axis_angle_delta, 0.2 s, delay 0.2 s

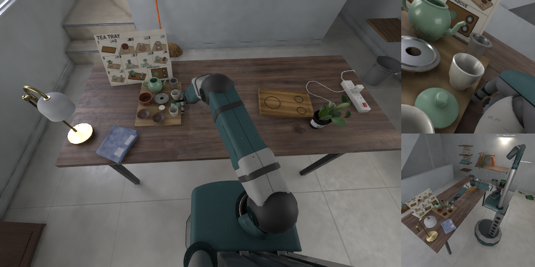R 694 288 12, -2 24 -97, 100 7 -1, 70, tips 16 -11 122, 15 106 123, 6 44 75. Base. Head 0 60. Camera 7 173 848, 50 0 -87, 0 -100 0

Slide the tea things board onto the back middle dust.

position: 0.1 3.7 0.1; rotation: 1.00 0.00 0.00 2.0; gripper: 6.7; thumb: 0.1 0.4 0.1; index: 0.2 0.0 0.0; middle: 0.0 0.0 0.0
base: 0.0 0.0 0.0
